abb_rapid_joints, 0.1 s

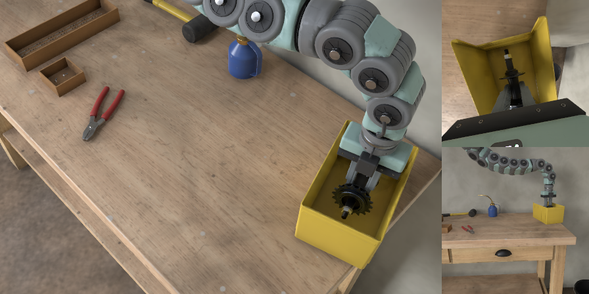R joints -59 15 25 11 33 -33 -91, 645 236 84, -1 0 -100, 90 43 0, 24. Torso joints 489. Base. Camera 908 -271 867, -50 35 -79, 57 82 0
MoveAbsJ [-58.9,15.1,25.0,10.7,33.2,-33.0,-91.0], vmax, fine, tool0;
g_MoveTo 23.8;
Set_torso [488.7];
Set_base [0.0,0.0,0.0];

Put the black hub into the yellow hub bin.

MoveAbsJ [-59.8,15.5,24.1,8.9,30.9,-30.8,-92.9], vmax, fine, tool0;
g_MoveTo 0.2;
Set_base [-0.1,-0.2,0.0];
